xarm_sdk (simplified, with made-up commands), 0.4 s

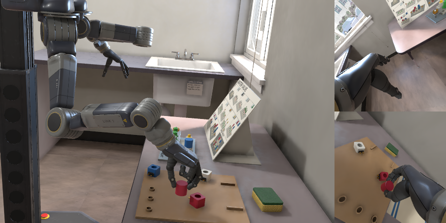R 475 -507 84, 0 0 -100, 100 -2 0, 26, tips 15 26 124, 24 67 125, 6 68 125, -10 42 56, -22 42 51. L 244 437 206, 0 0 -100, -100 0 0, 96, tips 15 12 123, 21 -106 124, 4 -106 125, -13 -107 122, -28 -104 102. Base. Camera 305 -1387 556, 12 95 -28, 99 -10 8
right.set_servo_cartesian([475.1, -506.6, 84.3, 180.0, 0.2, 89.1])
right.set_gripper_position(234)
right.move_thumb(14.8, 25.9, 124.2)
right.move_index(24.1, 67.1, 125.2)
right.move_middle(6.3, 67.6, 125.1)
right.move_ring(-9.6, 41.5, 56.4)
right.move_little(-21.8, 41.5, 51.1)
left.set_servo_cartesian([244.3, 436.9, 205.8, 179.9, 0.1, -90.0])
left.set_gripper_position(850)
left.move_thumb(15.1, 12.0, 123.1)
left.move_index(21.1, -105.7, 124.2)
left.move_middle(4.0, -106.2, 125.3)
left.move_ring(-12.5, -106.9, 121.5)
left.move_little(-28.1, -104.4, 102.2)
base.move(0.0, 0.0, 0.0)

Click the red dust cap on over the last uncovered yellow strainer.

right.set_servo_cartesian([494.4, -415.0, 114.8, 180.1, -0.2, 91.3])
right.set_gripper_position(106)
right.move_thumb(17.1, 45.4, 119.0)
right.move_index(21.9, 56.9, 122.2)
right.move_middle(5.4, 58.3, 121.1)
right.move_ring(-10.6, 43.5, 55.4)
right.move_little(-21.5, 41.6, 50.6)
left.set_servo_cartesian([244.3, 437.3, 205.6, 179.9, 0.1, -90.0])
base.move(0.0, 0.1, 0.0)
